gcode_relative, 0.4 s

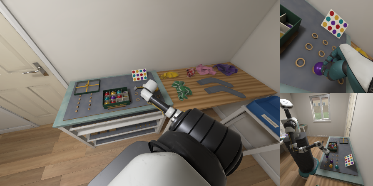R 421 -453 84, 0 0 -100, 82 -58 0, 0, tips 15 35 124, 16 57 125, 7 44 68, -10 40 60, -21 40 55. Base. Head -42 49. Camera 49 -58 717, 49 -44 -75, -67 -74 0

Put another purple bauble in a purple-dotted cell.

G91 G1 X21.9 Y42.4 Z44.7 A-0.3 B0.1 C7.3 S0.5
M100 (middle) 0.1 0.1 -2.7
M100 (ring) 0.1 0.9 -1.3
M100 (little) -0.8 0.6 -2.6
